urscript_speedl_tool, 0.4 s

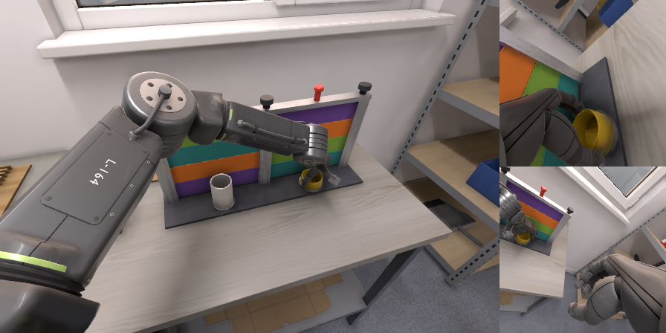R 374 175 197, 0 100 0, 19 0 98, 21, tips 13 22 104, 20 56 105, 6 57 106, -8 34 55, -18 33 50. L 171 465 483, -15 98 15, -69 1 -72, 55, tips 12 -3 104, 20 -71 105, 6 -70 105, -8 -36 48, -18 -35 44. Base. Head 20 41. Camera 498, 0 66 75, 100 0 0

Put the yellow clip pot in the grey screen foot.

speedl(in_tool([0.000, 0.000, 0.000, 0.00, 0.00, 0.00]), a=5) # right
rq_move(185) # right
set_thumb([0.000, 0.000, 0.000]) # right
set_index([0.000, 0.000, 0.000]) # right
set_middle([0.000, 0.000, 0.000]) # right
set_ring([0.000, 0.000, 0.000]) # right
set_little([0.000, 0.000, 0.000]) # right
speedl(in_tool([-0.016, 0.010, -0.064, 0.00, 0.00, -0.01]), a=5) # left
rq_move(33) # left
set_thumb([0.000, 0.016, 0.000]) # left
set_index([0.000, -0.022, 0.000]) # left
set_middle([0.000, -0.026, 0.000]) # left
set_ring([0.000, 0.003, 0.005]) # left
set_little([-0.001, 0.000, 0.006]) # left
set_base([0.000, 0.000, 0.000])
set_head([0.00, 0.00])
